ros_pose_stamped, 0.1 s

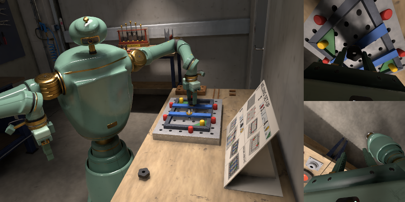R 366 -359 172, 1 0 -100, -100 1 -1, 50. L 347 413 102, 0 0 -100, 97 -26 0, 47. Base. Camera 1194 -437 674, -75 51 -42, 60 79 -10
right_pose: {position: {x: 0.3656, y: -0.3590, z: 0.1718}, orientation: {x: -0.703, y: 0.711, z: -0.003, w: 0.003}}
right_gripper: {position: 0.0498}
left_pose: {position: {x: 0.3470, y: 0.4127, z: 0.1024}, orientation: {x: 0.793, y: 0.610, z: -0.003, w: 0.001}}
left_gripper: {position: 0.0468}
base: {forward: 0.0000, left: 0.0000, turn_left: 0.000}

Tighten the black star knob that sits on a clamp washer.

right_pose: {position: {x: 0.3654, y: -0.3590, z: 0.1720}, orientation: {x: -0.703, y: 0.711, z: -0.003, w: 0.004}}
left_pose: {position: {x: 0.3468, y: 0.4132, z: 0.1034}, orientation: {x: 0.812, y: 0.584, z: -0.003, w: 0.001}}
left_gripper: {position: 0.0375}
